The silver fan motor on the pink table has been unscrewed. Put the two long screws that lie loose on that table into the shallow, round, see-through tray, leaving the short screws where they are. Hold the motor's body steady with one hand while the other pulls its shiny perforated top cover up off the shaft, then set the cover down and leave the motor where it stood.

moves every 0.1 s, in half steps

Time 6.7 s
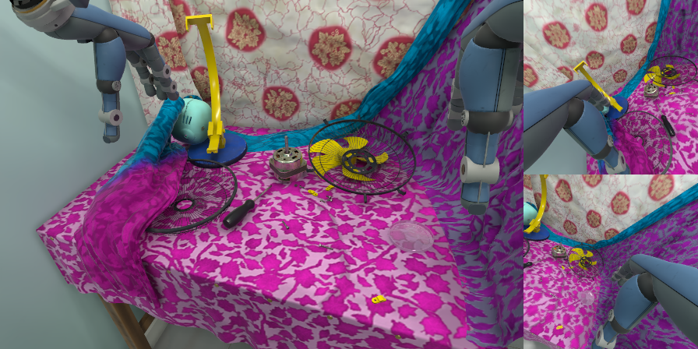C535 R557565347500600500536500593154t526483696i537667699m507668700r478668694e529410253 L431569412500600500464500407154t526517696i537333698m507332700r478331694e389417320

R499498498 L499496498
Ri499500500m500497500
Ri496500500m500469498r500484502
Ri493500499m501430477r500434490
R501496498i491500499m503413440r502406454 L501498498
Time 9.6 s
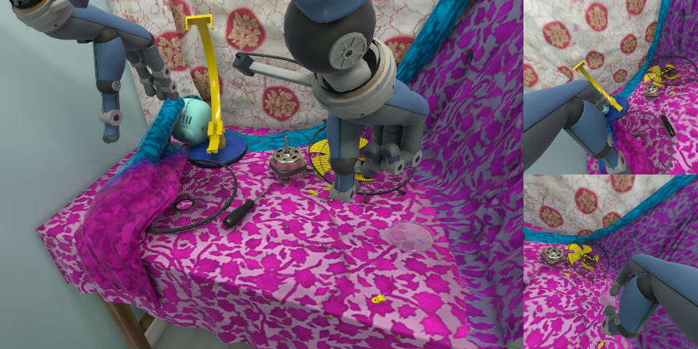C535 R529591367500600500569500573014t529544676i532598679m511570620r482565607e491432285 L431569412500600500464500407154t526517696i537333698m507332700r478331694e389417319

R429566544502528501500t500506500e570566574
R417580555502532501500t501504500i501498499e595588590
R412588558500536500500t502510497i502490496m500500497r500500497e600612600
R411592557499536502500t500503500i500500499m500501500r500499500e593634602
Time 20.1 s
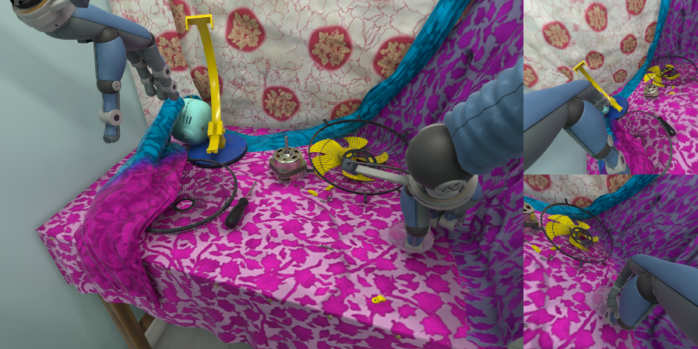C535 R562634376500600500559500581000t529563676i534585678m511572604r482568592e583482288 L431569412500600500464500407154t526517696i537333698m507332700r478331694e388417319

R499502498
hold
hold
hold
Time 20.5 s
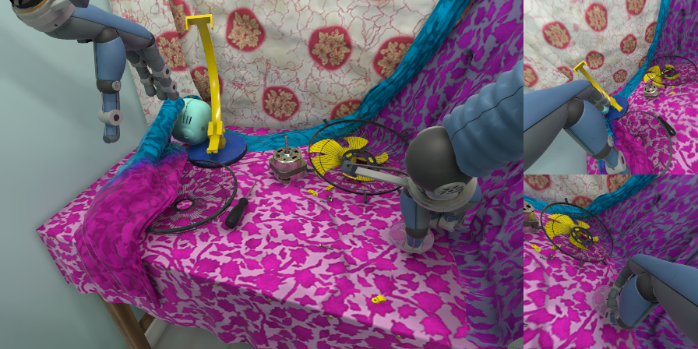C535 R562635376500600500559500580000t529563676i534585678m511572604r482568592e583483289 L431569412500600500464500407154t526517696i537333698m507332700r478331694e388417319

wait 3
R498496499
hold
hold
Ri500498499r500500501
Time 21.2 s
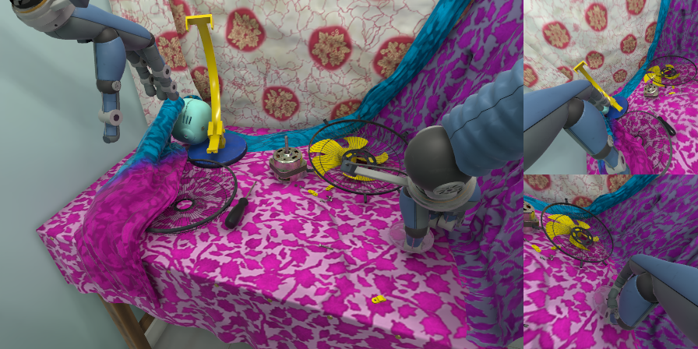C535 R562634376500600500559500581000t529563676i534585678m511572604r482568592e582483289 L431569412500600500464500407154t526517696i537333698m507332700r478331694e388417319

R499496498t500499499i500502499m500498505r500498505
Rt500494500i499508500m500500507r500497510
Rt500492500i499510500m500499513r500496511
Ri499508501r500499509
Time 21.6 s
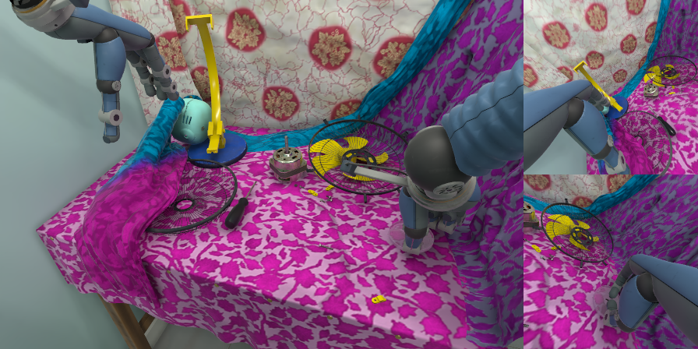C535 R562634376500600500559500581000t529557676i533593678m511570615r482564603e582483289 L431569412500600500464500407154t526517696i537333698m507332700r478331694e388417319

Rm500498506r500500505
Rm499500503
hold
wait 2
R499484498t500498500i499502500
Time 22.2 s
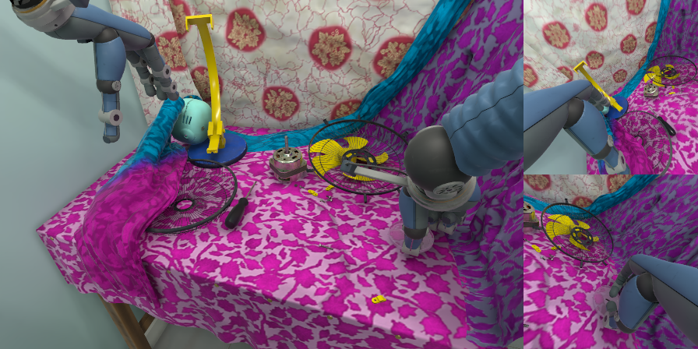C535 R562634376500600500559500580002t529555676i532596679m510570619r482565606e582483289 L431569412500600500464500407154t526517696i537333698m507332700r478331694e388417319

R499470498
R492448498
R481436494500498500500e492460491
R456438494500494500500e484462499
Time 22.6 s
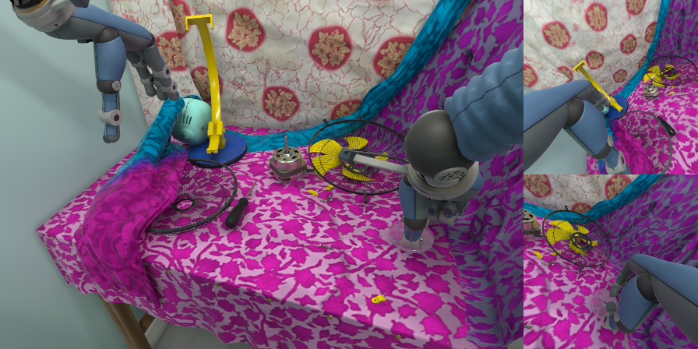C535 R561627376500600501559499581004t529553676i532597679m510570619r482565606e582478287 L431569412500600500464500407154t526517696i537333698m507332700r478331694e388417319

R428452492498490499500e474472511
R396472491498486499500
R376490489498482499500
R367498486498482499500
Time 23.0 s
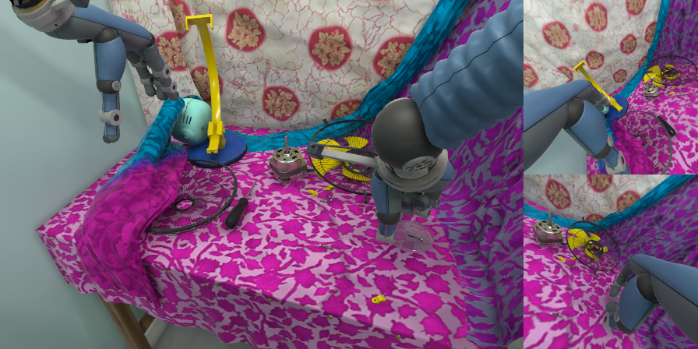C535 R546623375500600501553499585004t529553676i532597679m510570619r482565606e578474289 L431569412500600500464500407154t526517696i537333698m507332700r478331694e389417319

R365502486500482500500i501500500
R373502486500482500500e448514543
R385504488499484502500
R409504490499486502500i499500500
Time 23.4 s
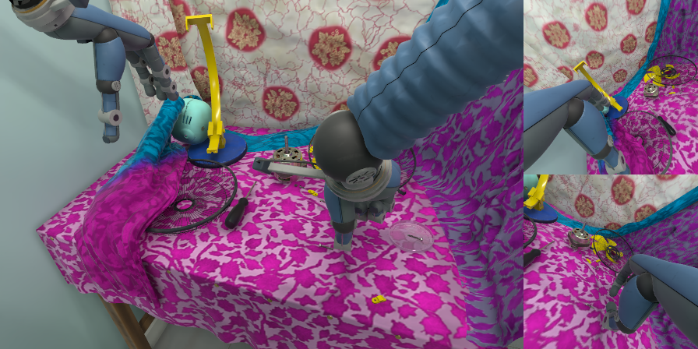C535 R526624373501600501545499589005t529553676i533597679m510570619r482565606e569474296 L431569412500600500464500407154t526517696i537333698m507332700r478331694e389417319

R436502492
R462500495499494502500
hold
R495498496
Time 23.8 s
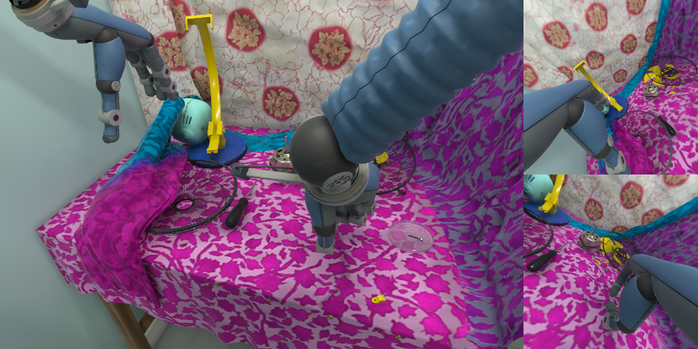C535 R519624373501600500542500591005t529553676i532597679m510570619r482565606e565475299 L431569412500600500464500407154t526517696i537333698m507332700r478331694e389417319

hold
hold
hold
hold
hold
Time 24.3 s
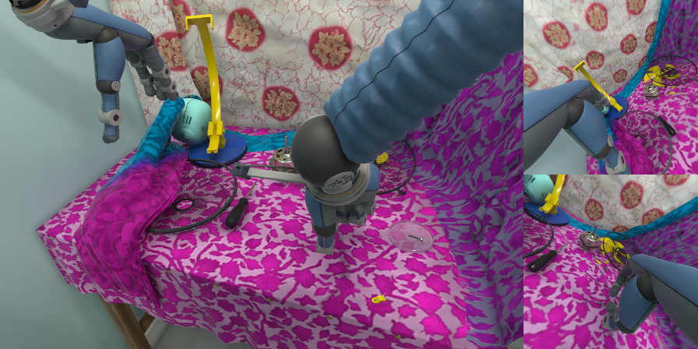C535 R519624373500600500542500591005t529553676i532597679m510570619r482565606e565475299 L431569412500600500464500407154t526517696i537333698m507332700r478331694e388417319

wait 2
R498510499
R493522502i501500500
R490538505
R488546507
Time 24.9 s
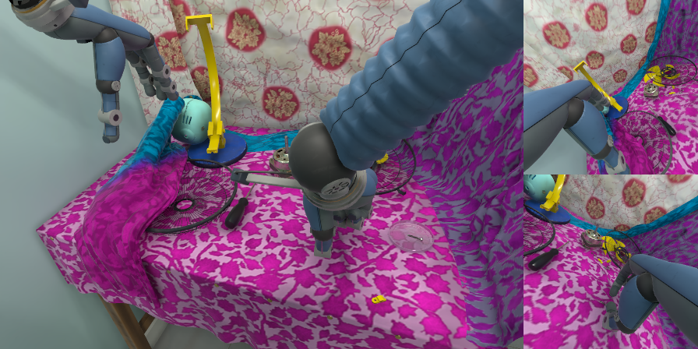C535 R518628374500600500542500591005t529553676i533597679m510570619r482565606e564477300 L431569412500600500464500407154t526517696i537333698m507332700r478331694e389417319

R490542505
R493534502i499500500
R496526499
R501522498e504532507
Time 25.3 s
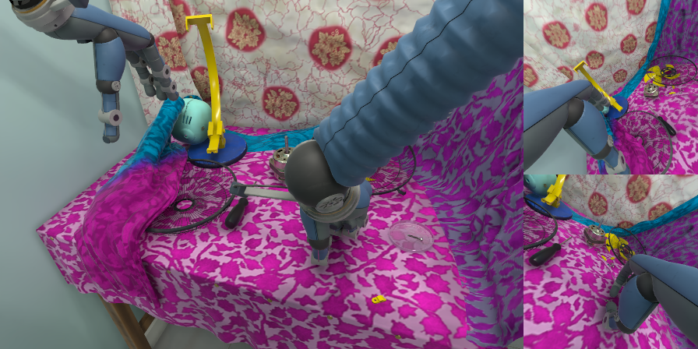C535 R517634374500600500542500591005t529553676i532597679m510570619r482565606e563483303 L431569412500600500464500407154t526517696i537333698m507332700r478331694e389417319

hold
R501508496
hold
hold
Rt500504500i500497500
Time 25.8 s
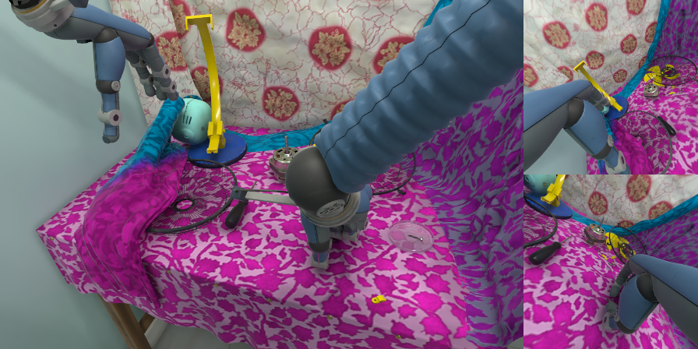C535 R517635375500600500542500591005t529553676i532597678m510570619r482565606e563485303 L431569412500600500464500407154t526517696i537333698m507332700r478331694e389417320

Rt500505500i500496500
hold
Rt500503500i500496501
Rt500503500i500496501
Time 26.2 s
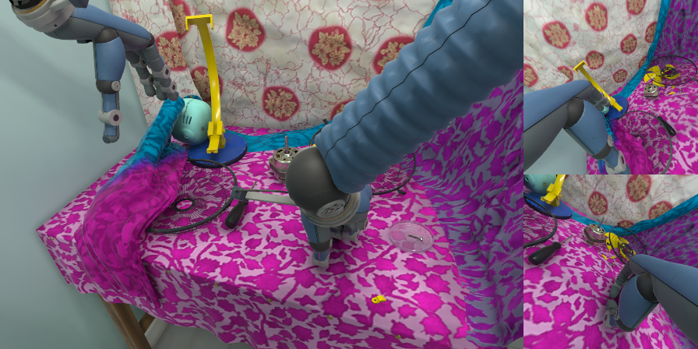C535 R517635375500600500542500591000t529558676i533594678m510570619r482565606e563485303 L431569412500600500464500407154t526517696i537333698m507332700r478331694e389417320

hold
Rt500503500i501496500
Rt500503500i501496500
Rt500504500i501496500
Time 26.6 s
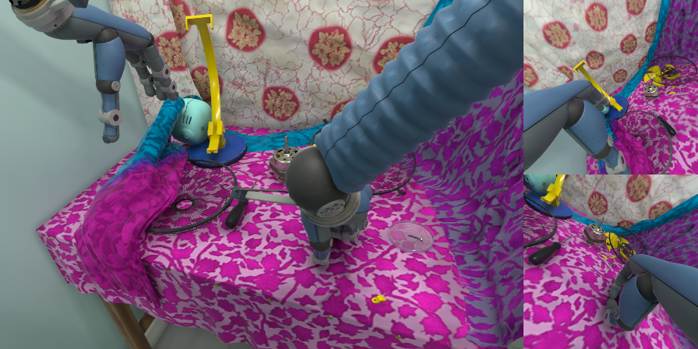C535 R517635375500600500542500591000t529561676i534589678m510570619r482565606e563485303 L431569412500600500464500407154t526517696i537333698m507332700r478331694e389417320

Rt500504500i500496501
Rt500499500i500501501
Rt500501499i499499500m500500499r500500498
Rt501503498i500497499m501499495r500500495
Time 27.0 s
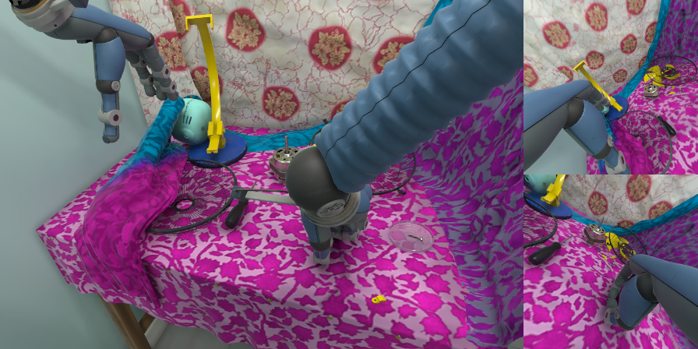C535 R517635375500600500542500591000t529562676i534587678m510570619r482565606e563485303 L431569412500600500464500407154t526517696i537333698m507332700r478331694e389417320

hold
Rm500499495r500500495
Rm500500495r500500495
Rm500500495
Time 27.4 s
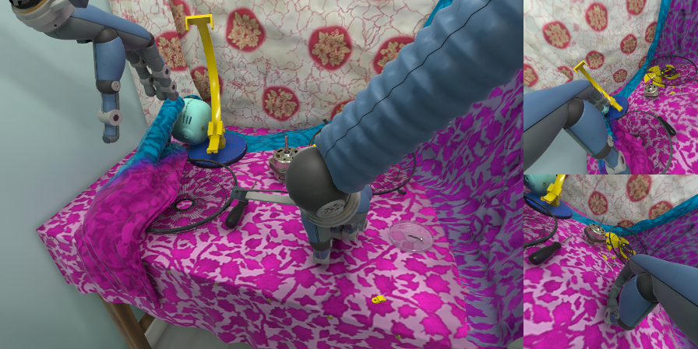C535 R517635375500600500542500591000t530564675i534585678m511569613r482565600e563485303 L431569412500600500464500407154t526517696i537333698m507332700r478331694e389417320

Rm500500495r500501496
R501494496m500500495r500501496
R501488496
R501480496m500501497r500502497
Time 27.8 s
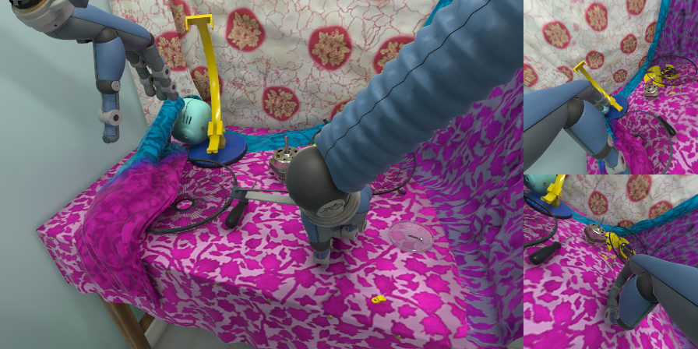C535 R517635374500600500542500591000t530564675i534585678m511569607r482566594e563485303 L431569412500600500464500407154t526517696i537333698m507332700r478331694e389417320

R501474498m500502498
R501470498m500502498
R501466498
R511456499
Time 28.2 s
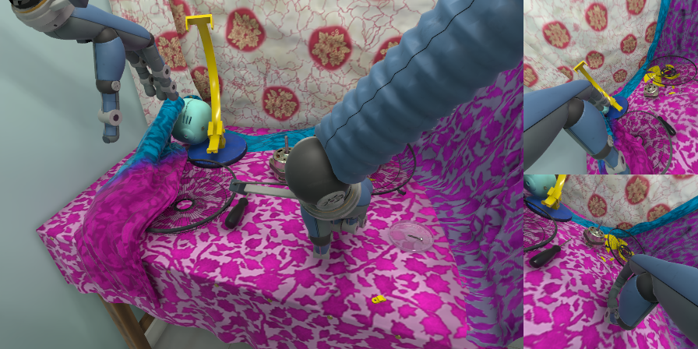C535 R517631374500600500542500591000t530564675i534585678m511571604r482568593e563481302 L431569412500600500464500407154t526517696i537333698m507332700r478331694e388417319

R519446499
R529448500
R530460498
R523476498
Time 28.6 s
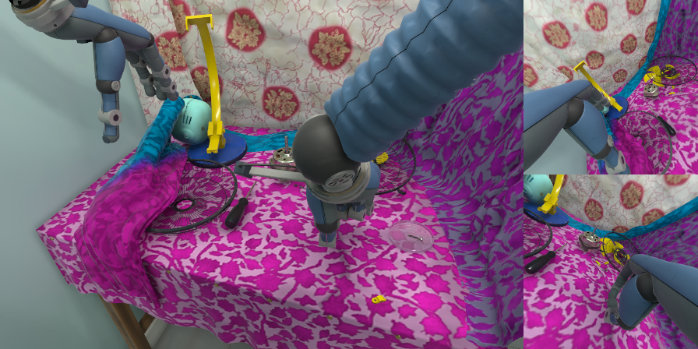C535 R521624375500600500542500591000t530564675i534585678m511571604r482568593e565475299 L431569412500600500464500407154t526517696i537333698m507332700r478331694e388417320

hold
hold
hold
hold
R515496500500502500500e509512498
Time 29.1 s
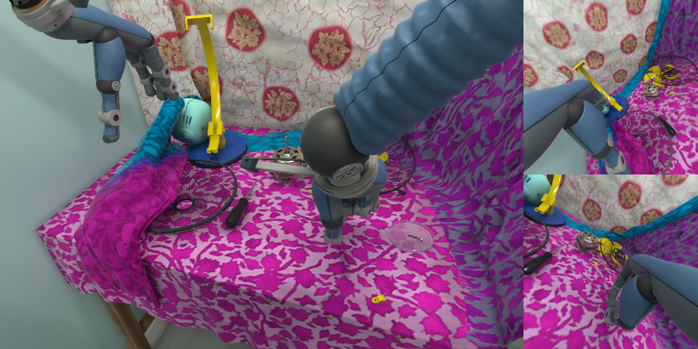C535 R522623375500600500542500591000t530564675i534585678m511571604r482568593e566473297 L431569412500600500464500407154t526517696i537333698m507332700r478331694e388417320

R530498503500504500500
R560498507500510500500
R587500510500514500500
R611498513502518501500
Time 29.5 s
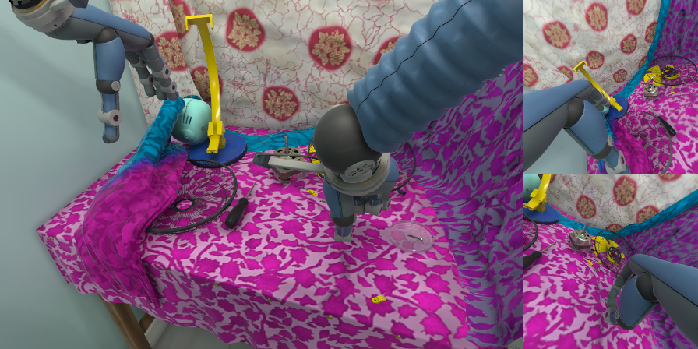C535 R529623376500600500545500589000t530564675i534585678m511571604r482568593e569474296 L431569412500600500464500407154t526517696i537333698m507332700r478331694e388417319

R625500513502520501500e548514472
R631500515502522501500e545516474
R623504513500520500500e540518478
R601518511500516500500
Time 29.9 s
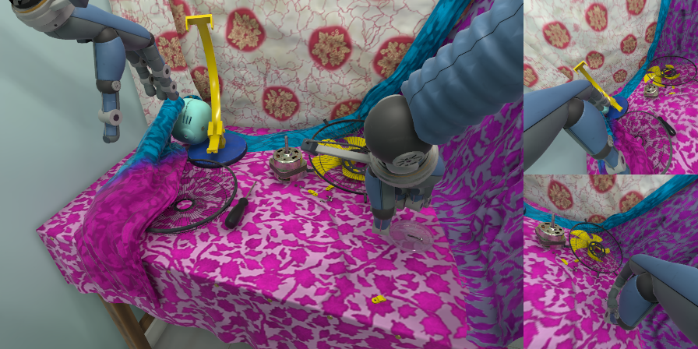C535 R549624379499600500555500584000t530564675i534585678m511571604r482568593e577475291 L431569412500600500464500407154t526517696i537333698m507332700r478331694e388417319

R571530506501512498500
R539542503
R519546499
R504540499
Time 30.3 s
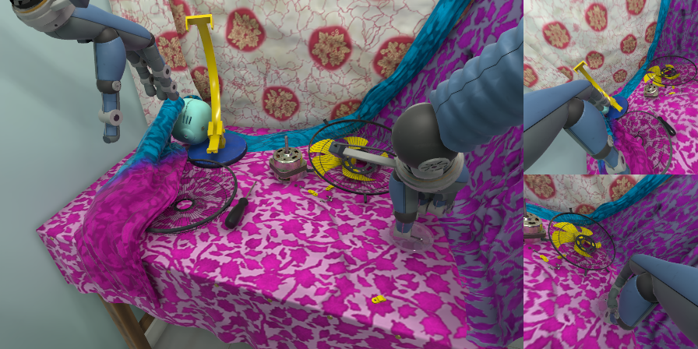C535 R558630380499600499559501581000t530564675i534585678m511571604r482568593e579479290 L431569412500600500464500407154t526517696i537333698m507332700r478331694e389417319

R501532498
R499518498
R499510498
hold
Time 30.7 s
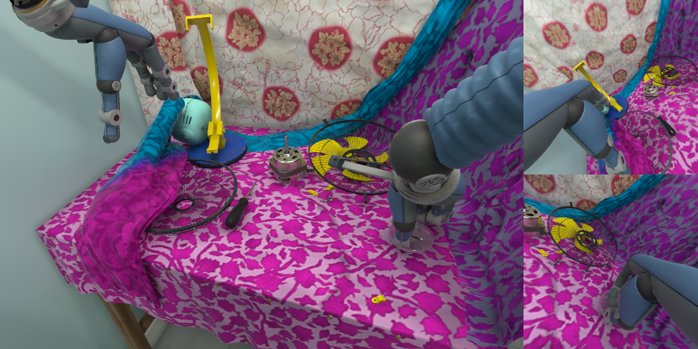C535 R558634380500600500559500581000t530564675i534585678m511571604r482568593e579483292 L431569412500600500464500407154t526517696i537333698m507332700r478331694e389417319

hold
hold
hold
R499496498
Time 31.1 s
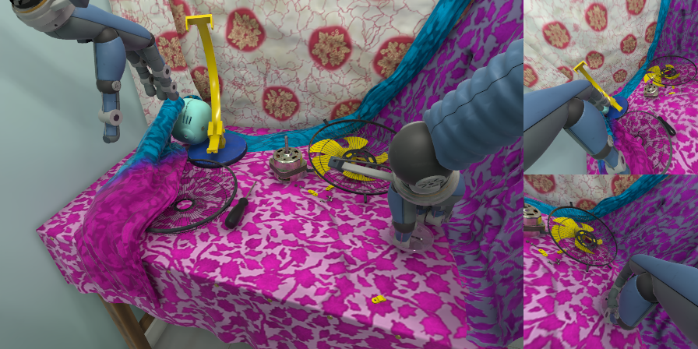C535 R558634380500600500559500581000t530564675i534585678m511571604r482568593e579483292 L431569412500600500464500407154t526517696i537333698m507332700r478331694e389417319

R497496497
hold
hold
hold
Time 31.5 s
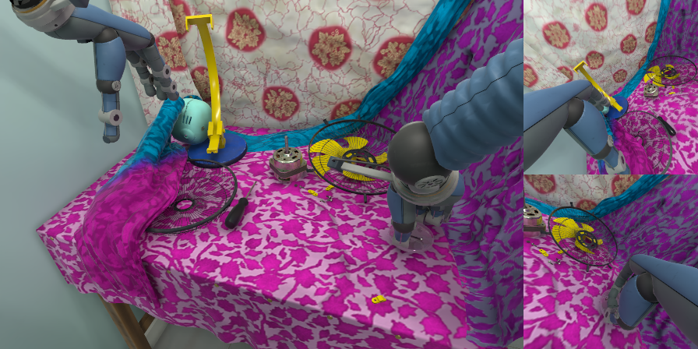C535 R558634380500600500559500581000t530564675i534585678m511571604r482568593e579483292 L431569412500600500464500407154t526517696i537333698m507332700r478331694e388417320

hold
Rt500499500i500501500m500500503r500499503
Rt500495500i499506500m500502506r500498508
Rt500492501i499509501m500499508r500499509
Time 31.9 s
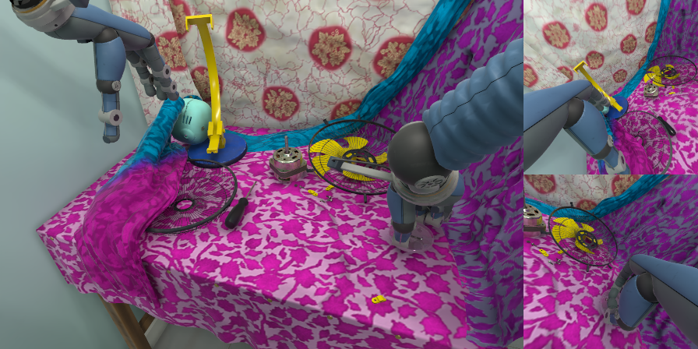C535 R558634380500600500559500581000t530561675i533589678m511572608r482566598e579483292 L431569412500600500464500407154t526517696i537333698m507332700r478331694e388417320

Rt500492501r500499509
Rm500500504r500499507
Rt500498500i500502500m499500503
Rm499500504
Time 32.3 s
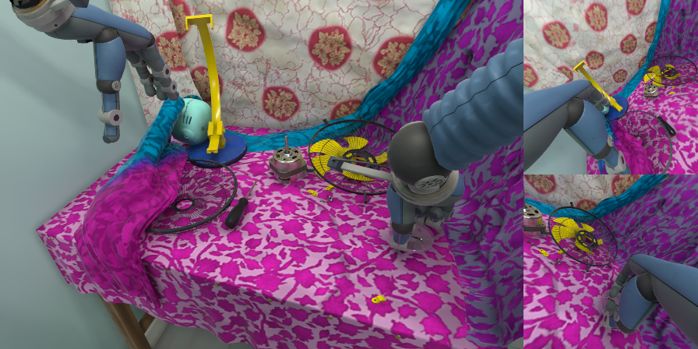C535 R558634380500600500559500581003t529555676i533595679m511571614r482565606e579483292 L431569412500600500464500407154t526517696i537333698m507332700r478331694e388417320

Rm500500504
Rm500500503
R499494498m500500503
R499484498
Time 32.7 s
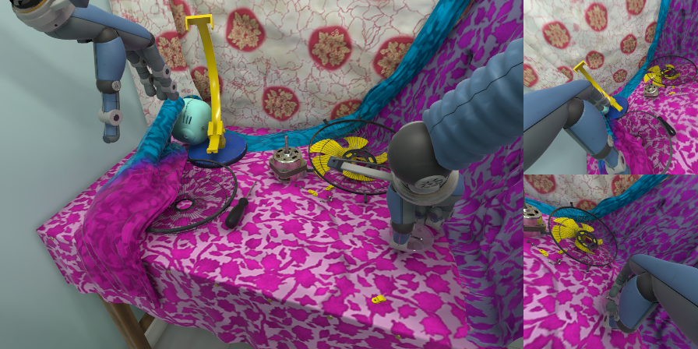C535 R558634380500600500559500581003t529555676i533596679m511571618r482565607e579483292 L431569412500600500464500407154t526517696i537333698m507332700r478331694e388417320

R498470499m500499502
R496450501
R491430504e493460490
R476418512
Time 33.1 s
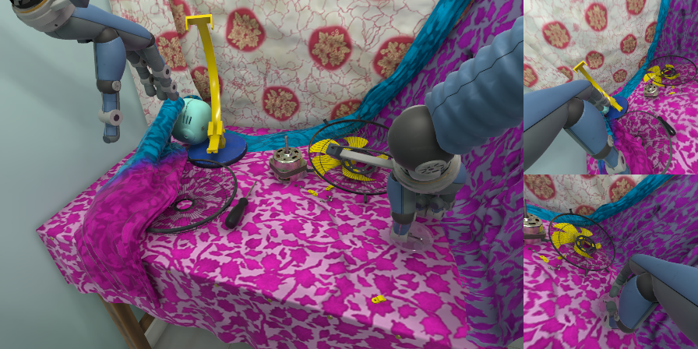C535 R557627380500600501559499581002t529555676i533596679m511570620r482565607e579478291 L431569412500600500464500407154t526517696i537333698m507332700r478331694e388417319

R460412522
R444420528
R439432532
R444448529
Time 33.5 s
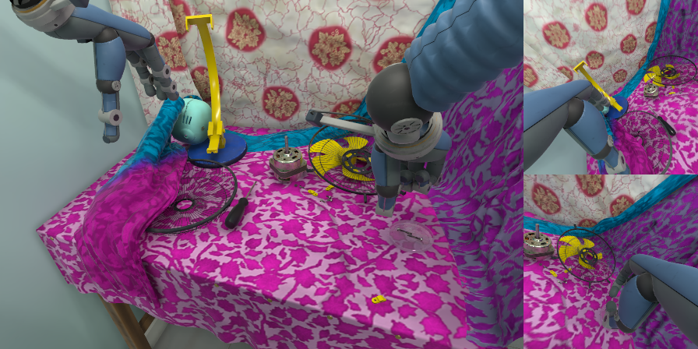C535 R549615385500600500559500581002t529555676i533596679m511570620r482565607e574470291 L431569412500600500464500407154t526517696i537333698m507332700r478331694e389417319

R456464523
R474478511
hold
hold
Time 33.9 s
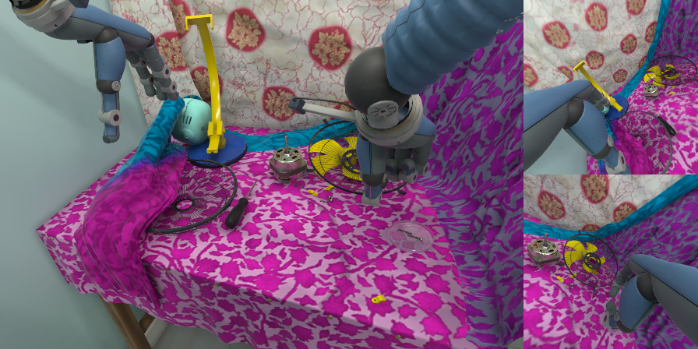C535 R545612387501600500559500581002t530555676i533596679m511570620r482565607e569467293 L431569412500600500464500407154t526517696i537333698m507332700r478331694e389417319

hold
hold
Li499500500m500502500
Li497500500m500523499r500513502
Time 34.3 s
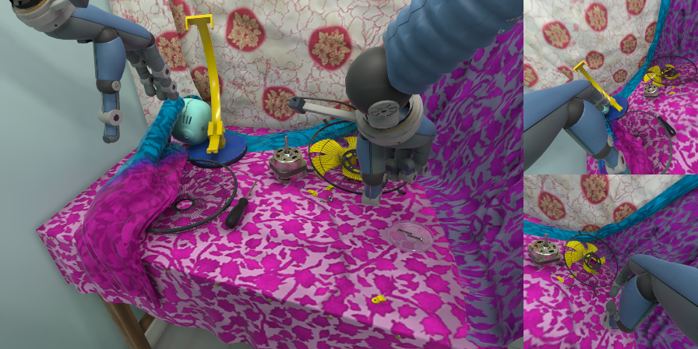C535 R545612387500600500559500581002t530555676i533596679m511570620r482565607e569467293 L431569412500600500464500407154t526517696i537333698m507334700r478332694e388417319

Li493500499m500564480r500559493
Li491500499m502586444r502598453
Lm504570426r503585421
Lm503533443r503543428
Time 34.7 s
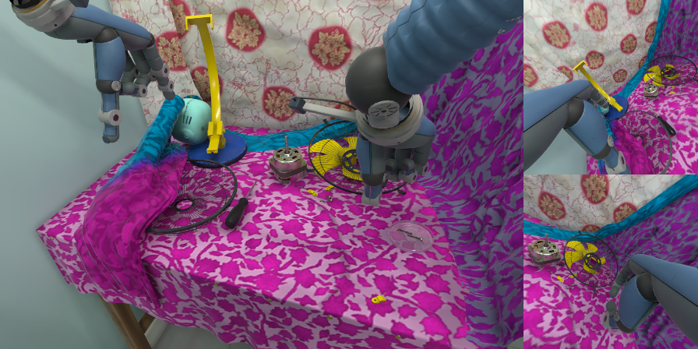C535 R545612387500600500559500581002t530555676i533596679m511570620r482565607e569467293 L431569412500600500464500407112t526518696i527333697m510426636r480434634e388417319

Lr502509461
Lm500501492r501500486
Lr500499492
Rt500499501i499501501 Lr500499495
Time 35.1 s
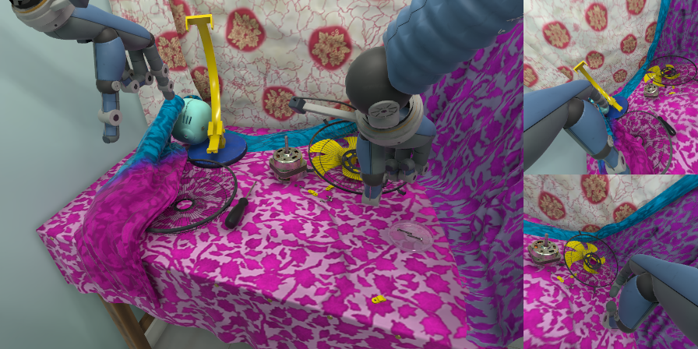C535 R545612387500600500559500581002t530555676i533596679m511570620r482565607e569467293 L431569412500600500464500407111t526518696i527333697m510430620r481436608e388417319

Rt500492507i497513511
Rt499467521i495538521
Rt499448522i495556518
Rt500446513i497556506
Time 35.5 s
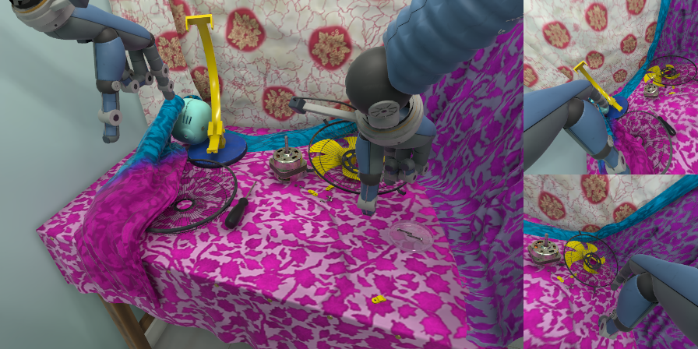C535 R545612387500600500559500581066t529514699i527644701m511570620r482565607e569467293 L431569412500600500464500407111t526518696i527333697m510430620r482436607e388417319

Rt498460501
hold
Rt498489497
hold
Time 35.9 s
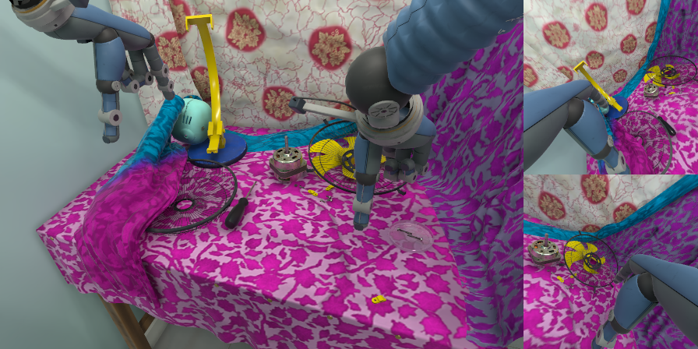C535 R545612387500600500559500581107t527485697i526665698m511570620r482565607e569467293 L431569412500600500464500407111t526518696i527333697m510430620r482436607e388417319

R498496499t500507501i500495502 L502498499t500496501i499512502
R491492508501500502500t500517501i500487501 L510504501501496496500t500489502i499520502
R484484520t500517501i500488501 L524512505503490490500
R467474541502500507500t500512500i500488500 L543524510504480480500t500486500i500513500
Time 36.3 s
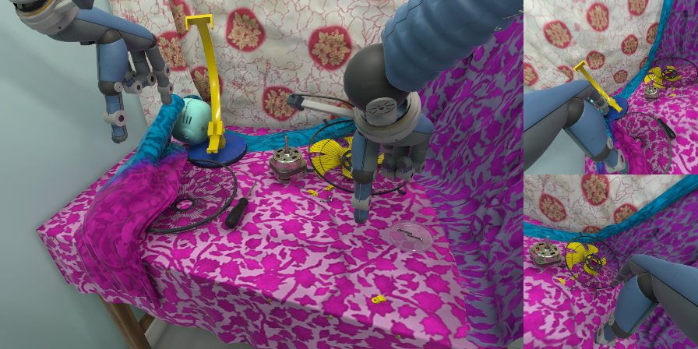C535 R543611389499600501559500581084t527501698i526652700m511570620r482565607e569467293 L433570413503600500466501406090t526507698i526353700m510430620r482436607e389417320

R451464561504500509500t500512500i500488500e476514524 L560536517504472472500t500489500i500512500
R436456577505498512500t500515500i500488500e469516528 L571544521505468468500t500490500i500506500
R426450591504498514500t500514500i500488500e463522533 L579548523506466464500t500488500i500506500
R422446598506498514500t500501500i500499500e458526536 L581550521506466464500t500489500i500503500
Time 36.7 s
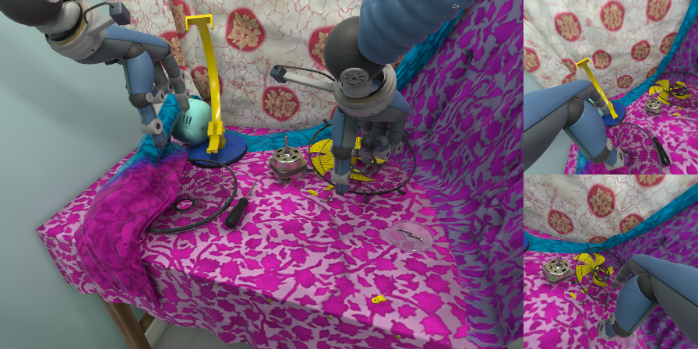C535 R533605401493600501559503581062t527516698i526637700m511570620r482565607e564468296 L445577416519598504484508402071t527493698i526362700m510430620r482436607e394423327

R419444599506500514500t500509500i501489500m500500498r500500498 L584550520507464462500t500498500i501506500m500500499
R422452598508500515500t500501500i500497500m500500501r499500500 L584550520507464462500t501486500i502519499m500501496r500499496
R420462596508498515500t500503500i500496500m500500501r500500501 L584550520507464462500t500498500i500503500m500501500r500499500
R427480587509498513500t500511499i500489499m500500499r500500499 L584552520508464465500t501482499i501512500m500500497r500500498
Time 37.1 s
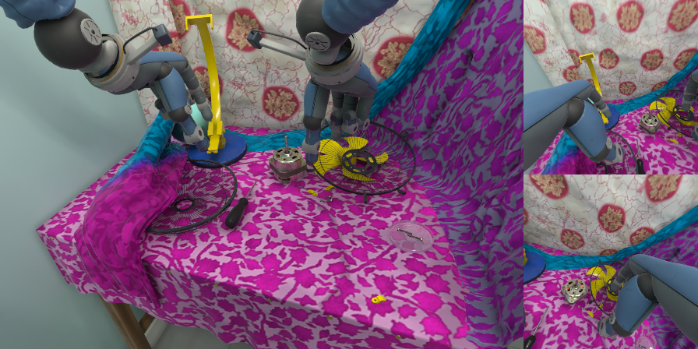C535 R520598417485599503558506581057t527518698i527632700m511570620r481565607e557471302 L459585421537592513505512401056t527483698i527373699m510430618r482435605e401432336

R435492581t500499500i500499500m500501500r501500500 L586552521506464464500t499503500i499489501m500500502r500501502
R439504574507500506500 L586554519506464464500
R442514571507500504500m500500501r500500501 L584556520507464462500i499489500
R443520569507500506500 L579560521506466464500
